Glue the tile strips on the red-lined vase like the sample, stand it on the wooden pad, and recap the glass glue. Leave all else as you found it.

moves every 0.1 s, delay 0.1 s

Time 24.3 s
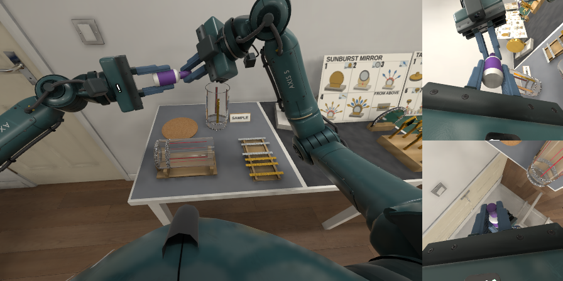C545 R482540344424558530529571436016e565568311 L476536338591500542508598483030e379561263 E492545

R500499500506500503500 L499500500462500482500e494485498
R500499500508500504500 L499499500453499478500
R500499500508500503500 L499499500451499478500
R500500500507500503500 L499500500452499477500
R500500500507500503500 L499500500452499477500
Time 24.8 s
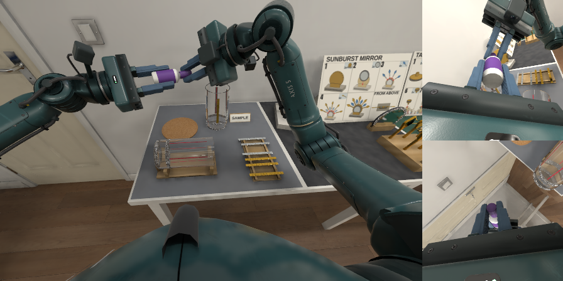C545 R481540344421550537525580445016e567572309 L475536338591500542537547420030e376553262 E492545

R500500500507499503500 L499499500452499477500
R501499500507500503500 L499499500452499477500
R501500500507500503500 L499499500452499477500
R500500500507500503500 L498499500452499477500
R501500500507500503500 L498499501452499477500e498483499
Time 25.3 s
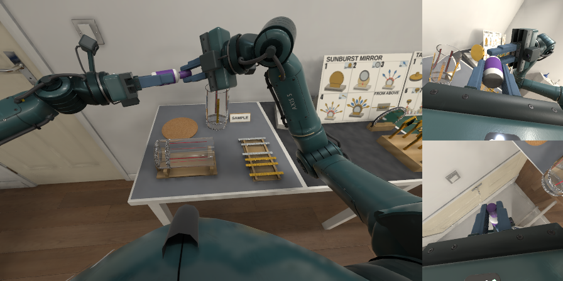C545 R481539344418540542520588456016e569577306 L475536338591500541536452420030e374546261 E492545

R501500500507500503500 L498499501452499477500
R501500500507500503500 L498499501452499477500
R501500500507500503500 L498499501452499477500
R501500500507500503500 L498499501452499477500
R501500500507500503500 L498498501452499478500
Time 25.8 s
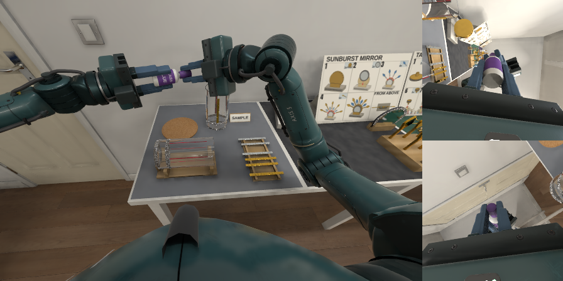C545 R481539345416529547514594468016e571582302 L475536338591500541503400493030e374538261 E492545

R501500500507500503500 L498499501452498478500
R501500500507500503500 L498499501452498477500
R501500500507500502500 L498499501452499477500
R502500500507500502500 L498499501452499477500
R502500500507500503500 L498499501452499477500
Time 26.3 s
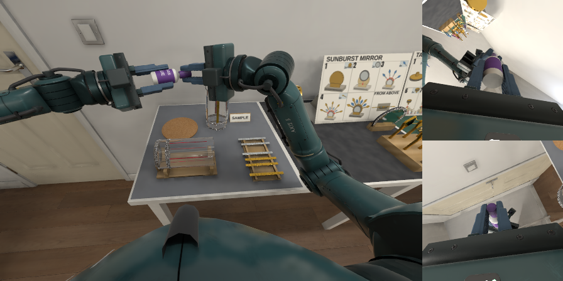C545 R481539345415517550509598481016e572587298 L475536338591500541468438572030e374531261 E492545

R502500500507500503500 L498499501452499477500e501483498
R501500500507500503500 L497499501452499478500
R502500500507500503500 L498499500452499478500
R502500500507500503500 L498499500451499477500
R502500501507500502500 L498499500451499477500
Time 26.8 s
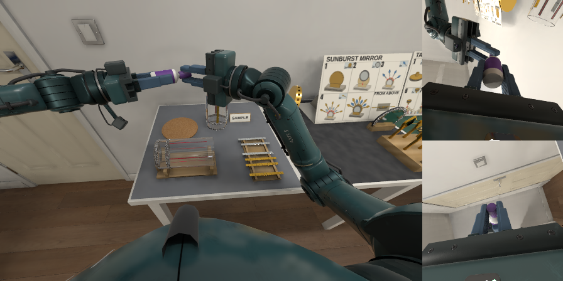C545 R481538345414505551502600494016e573591294 L475536338591500541461532586030e376522261 E492545

R502500501508500502500 L497499500452499477500
R502500501508501502500 L498499500452499477500
R503501501507501502500 L498499500452500477500
R503501501506500502500 L498499500456500479500
R501500500504500502500 L498499499472500487500e501495498
